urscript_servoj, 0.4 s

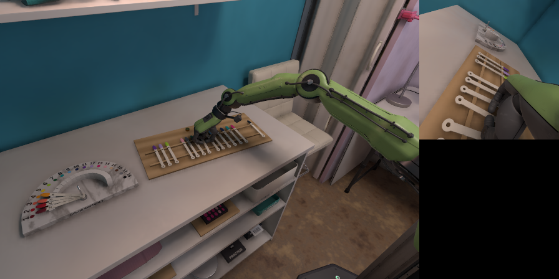R joints -52 113 54 35 114, 493 -647 10, 3 0 -100, 100 -3 3, 0, tips 17 35 106, 19 56 107, 6 43 71, -10 40 63. Torso joints 558. Base. Camera 718 74 659, -25 -73 -64, -96 29 4
servoj([-0.9067, 1.9760, 0.9349, 0.6142, 1.9973])
rq_move(255)
set_thumb([0.017, 0.035, 0.106])
set_index([0.019, 0.056, 0.107])
set_middle([0.006, 0.043, 0.071])
set_ring([-0.010, 0.040, 0.063])
set_torso([0.558])
set_base([0.000, 0.000, 0.0000])

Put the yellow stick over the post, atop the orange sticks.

servoj([-0.8978, 1.9813, 0.9028, 0.6750, 1.9861])
set_thumb([0.017, 0.035, 0.105])
set_index([0.019, 0.055, 0.107])
set_base([0.000, 0.000, -0.0001])
